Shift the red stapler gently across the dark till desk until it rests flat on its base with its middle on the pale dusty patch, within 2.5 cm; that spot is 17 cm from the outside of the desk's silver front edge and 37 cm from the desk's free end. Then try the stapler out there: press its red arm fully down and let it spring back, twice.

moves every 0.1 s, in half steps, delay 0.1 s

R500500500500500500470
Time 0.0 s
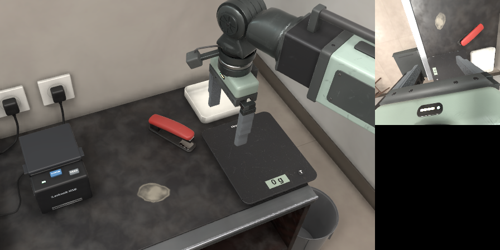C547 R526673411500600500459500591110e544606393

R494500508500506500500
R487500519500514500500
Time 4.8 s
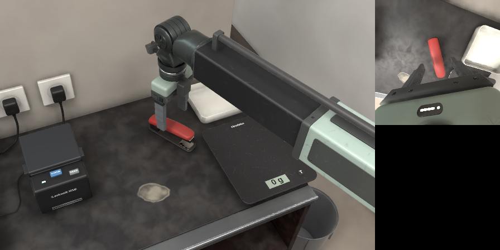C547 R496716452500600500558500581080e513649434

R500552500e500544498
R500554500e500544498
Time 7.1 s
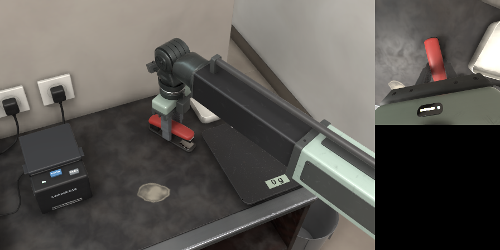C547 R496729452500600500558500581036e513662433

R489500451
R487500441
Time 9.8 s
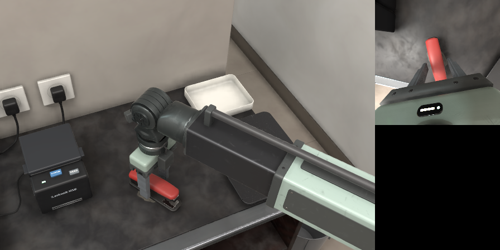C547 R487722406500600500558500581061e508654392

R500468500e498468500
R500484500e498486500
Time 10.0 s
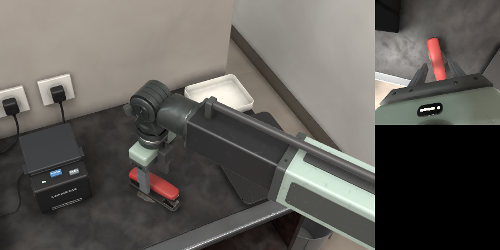C547 R487718406500600500558500581061e508650392

hold
hold
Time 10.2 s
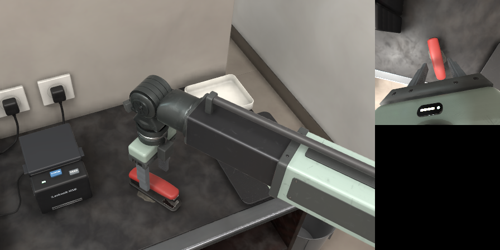C547 R487717406500600500558500581061e508650392

R517502487500500500460
R536500474500500500460
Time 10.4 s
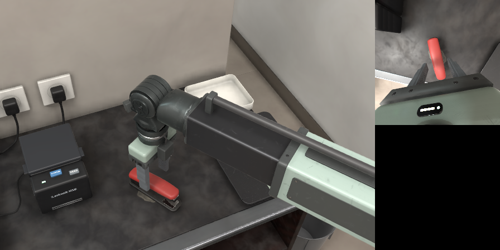C547 R487717406500600500558500581061e509650391

R542498470500500500460
R536500474500500498460
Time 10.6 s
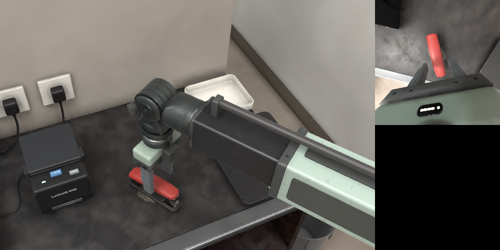C547 R492717402500600501558500581039e514650388

R521500485500500498476
R506500494
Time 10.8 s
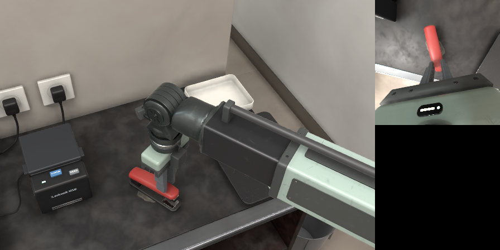C547 R495717400500600501558499581021e516650386

hold
hold
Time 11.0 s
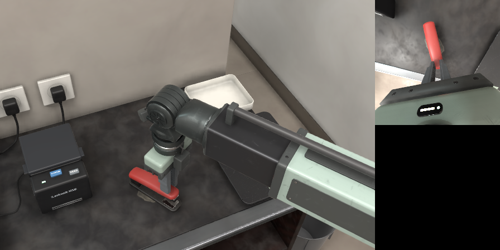C547 R495717400500600501558499581000e516650386

hold
hold
hold
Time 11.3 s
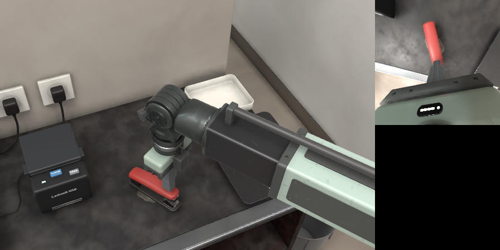C547 R495717400500600501558499581000e516650386

R500502500
hold
R500504500
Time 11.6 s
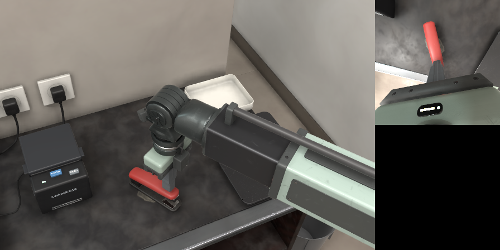C547 R495717400500600501558499581000e516650386

R500506500
R500508500
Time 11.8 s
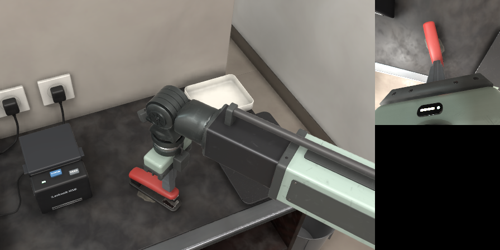C547 R495718400500600501558499581000e516651386

R500508500
R500508500
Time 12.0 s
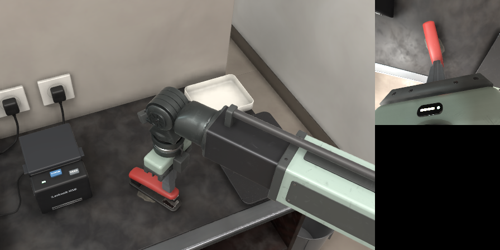C547 R495719400500600501558499581000e516652386

R500508500
R500508500
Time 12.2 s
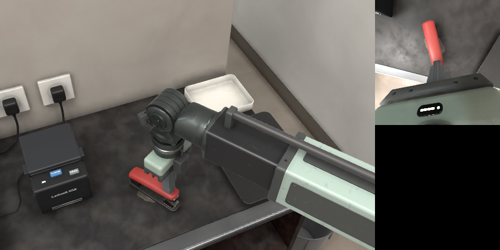C547 R495720400500600501558499581000e516653386

R498510502
R498510502
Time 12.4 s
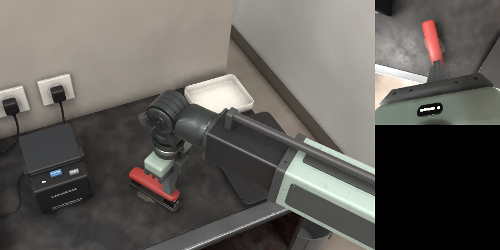C547 R495721400501600501558499581000e516654386

R498510502
R498508500
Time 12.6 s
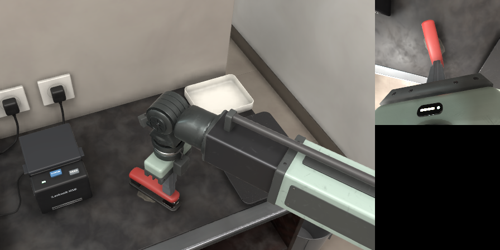C547 R496722400501600501558499581000e516655386

R498508502
R498508502
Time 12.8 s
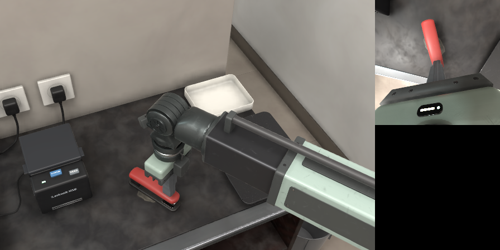C547 R496722400501600501558499581000e516655386

R498506502
R498500500
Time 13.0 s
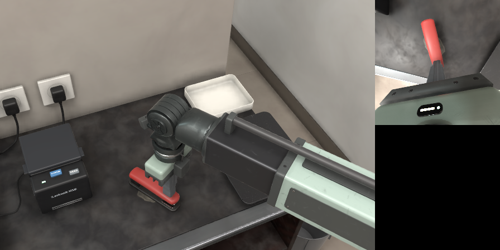C547 R496723400500600501558499581000e516656386

hold
hold
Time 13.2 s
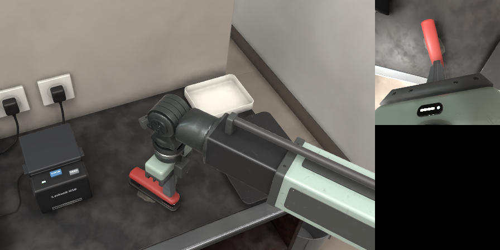C547 R496723399500600501558499581000e516656385

hold
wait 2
R498492500e498492502
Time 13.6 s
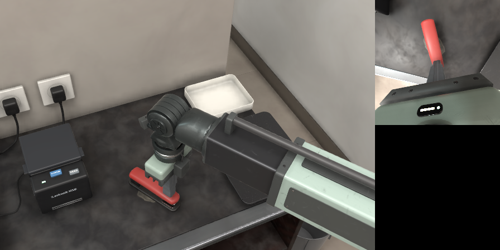C547 R496723399500600501558499581000e516656385

R498478500e498478502
R500470500e498470502
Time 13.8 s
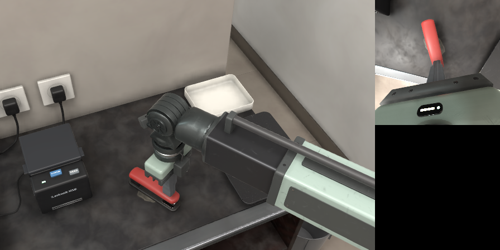C547 R495721400500600501558499581000e516654385

R502476500e500476502
R500488500
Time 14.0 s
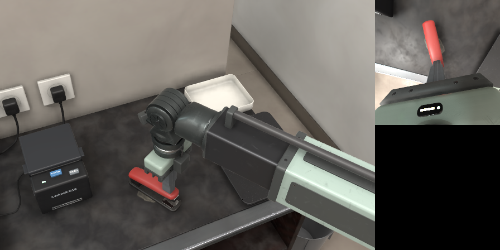C547 R496718400500600501558499581000e516651385

R500498500
hold
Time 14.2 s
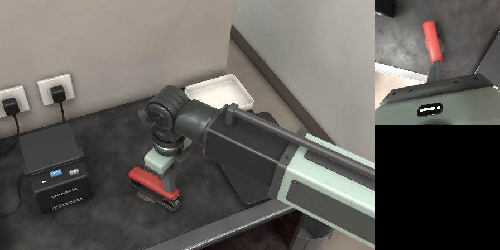C547 R496717400500600501558499581000e516650385

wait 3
R500502500
R500504500
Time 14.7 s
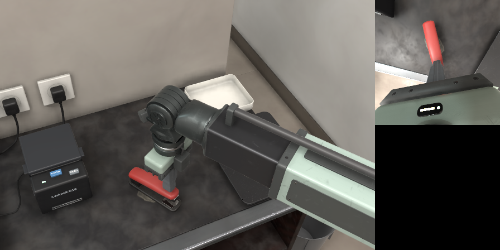C547 R496718400500600501558499581000e516651386

R500506500
R500506500
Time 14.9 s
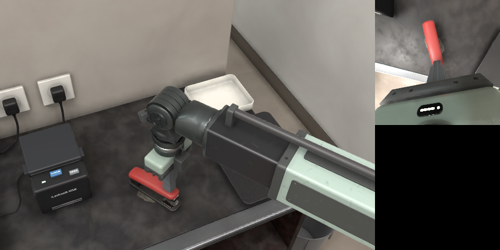C547 R496718400500600501558499581000e516651386

R500506500
R500508500
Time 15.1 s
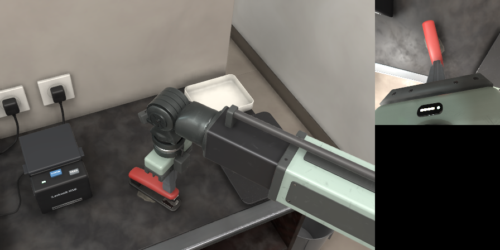C547 R496719400500600501558499581000e516652386

R500510500
R498510500
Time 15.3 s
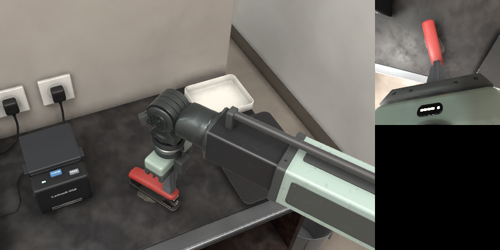C547 R496720400501600501558499581000e516653385

R498508500
R498508500
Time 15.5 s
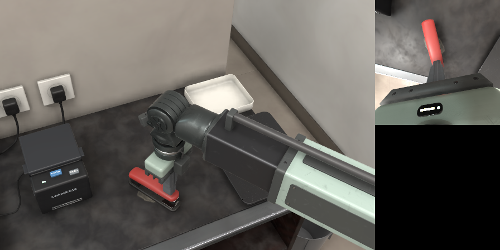C547 R496721399501600501558499581000e516654385

R498510502
R498510502
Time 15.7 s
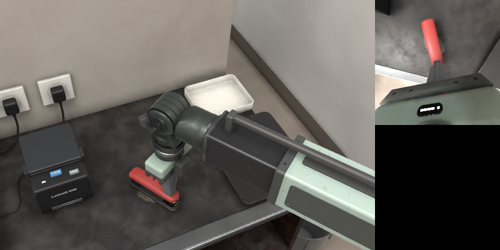C547 R496722399501600501558499581000e516655385

R498508502
hold
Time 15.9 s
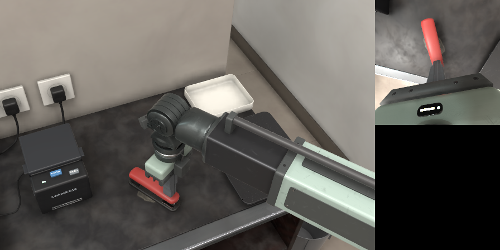C547 R496723399501600500558499581000e516656385

R496504502
hold
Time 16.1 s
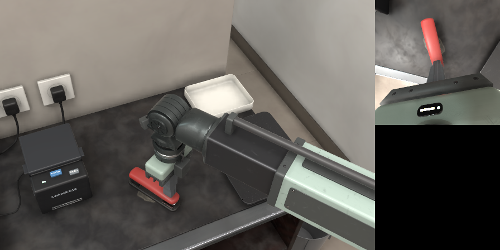C547 R496723399500600501558499581000e516656385

R498502500
hold
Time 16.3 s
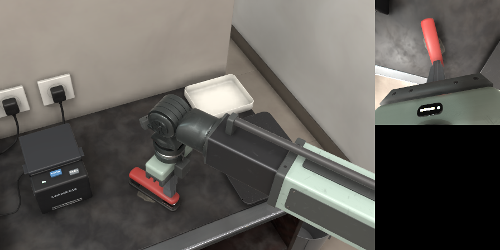C547 R496723399500600501558499581000e516656385

hold
hold
hold
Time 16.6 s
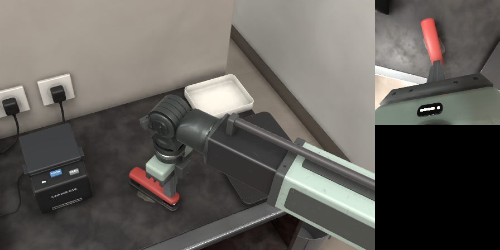C547 R496723399500600501558499581000e517656385

R498500500
R498494500e498492504
R498480500e498480504
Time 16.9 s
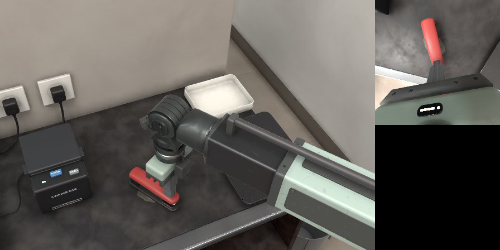C547 R496722399500600501558499581000e517655385

R500464500e498464502
R500452500e498458502
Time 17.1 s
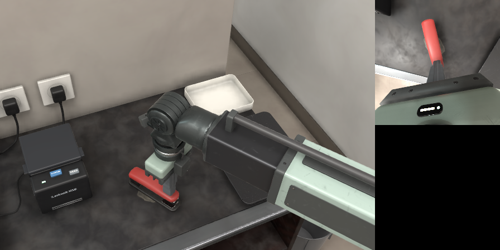C547 R496719399500600501558499581000e516652385

R500444500e498456502
R500440500e498456502
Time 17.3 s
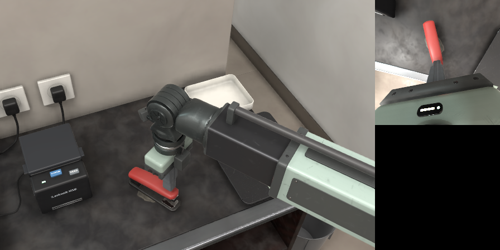C547 R496714399500600501558499581000e516647385

R500444500e500456500
R500444500e500456500
